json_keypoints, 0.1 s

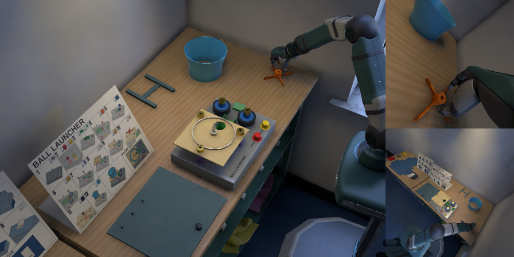R 516 -399 893, -7 -14 -99, 86 -50 1, 28, tips 16 17 125, 15 76 126, 6 43 74. Base. Camera 190 1210 2249, 28 -62 -74, -91 -42 0
{"arm": {"points": [524.5, -382.6, 1011.7, 495.3, -387.1, 893.0, 536.6, -411.2, 893.3], "thumb": [15.5, 17.1, 124.5], "index": [15.4, 76.3, 125.6], "middle": [5.8, 43.4, 74.2]}, "base": [0.0, 0.0, 0.000]}

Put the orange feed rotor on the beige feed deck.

{"arm": {"points": [524.3, -386.0, 995.4, 497.7, -391.2, 876.7, 533.1, -411.8, 876.8], "thumb": [15.5, 22.4, 124.5], "index": [15.4, 71.5, 125.6], "middle": [5.8, 43.3, 74.2]}}
